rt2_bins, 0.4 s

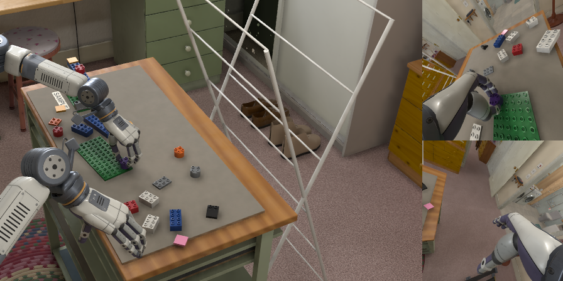R 615 -107 295, 0 0 -100, 100 0 0, 96, tips 15 -12 123, 21 106 124, 4 106 125, -13 107 122, -28 104 102. L 517 449 42, 2 0 -100, -91 41 -1, 24, tips 15 -28 124, 24 -67 125, 6 -67 124, -10 -41 61, -22 -40 55. Base. Camera 855 -947 1214, -5 79 -61, 100 9 4

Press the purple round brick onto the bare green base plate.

0 128 128 128 128 128 128 0 128 128 128 128 128 128 128 128 128 128 128 128 128 128 128 128 128 119 128 128 128 235 130 117 119 127 135 125 127 134 125 127 127 124 128 127 125 128 128 128
